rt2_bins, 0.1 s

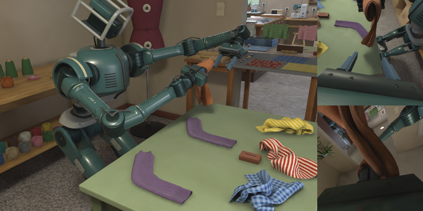R 488 174 1047, 16 95 27, -96 9 27, 4. L 503 324 1014, -20 -68 -70, -96 27 1, 70. Base. Camera 1035 -1054 1362, -51 78 -35, 84 54 -2

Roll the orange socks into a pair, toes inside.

0 128 128 127 134 140 131 255 128 128 128 128 128 128 92 128 128 128
